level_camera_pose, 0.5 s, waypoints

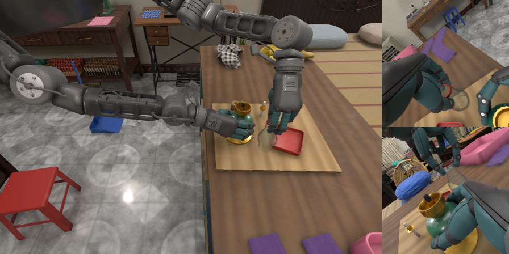R 150 459 495, 68 46 57, 64 0 -76, 74, tips 15 1 125, 21 90 126, 4 90 126, -12 86 122. L 210 392 403, 0 100 1, 10 -1 100, 24, tips 15 -26 124, 23 -65 125, 6 -64 125, -10 -43 55. Base. Camera 541, -2 70 71, 100 2 0
R537615374568546557564500424074t500500500i500500500m500500500r500500500 L553598351500600501510499600024t500500500i500500500m500500500r500500500 B500500500

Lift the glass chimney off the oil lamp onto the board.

R537615374568546557565500424061t500513501i500495501m500496500r500501500 L553608350501600500510500600010t501489497i499505499m500505498r500501501
